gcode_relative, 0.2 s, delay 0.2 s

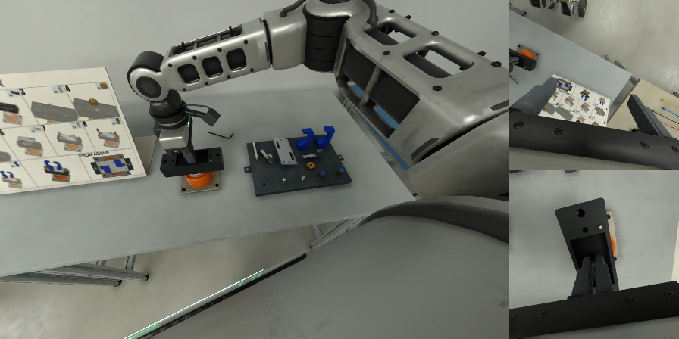R 441 13 108, 0 0 -100, -97 24 0, 7. L 325 393 495, 0 0 -100, 0 100 0, 110. Base. Head -23 54. Camera 107 -28 458, 54 -23 -81, -39 -92 0

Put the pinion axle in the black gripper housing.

T1 G91 G1 X0.0 Y0.0 Z0.0 A0.0 B0.0 C0.0 S21.6
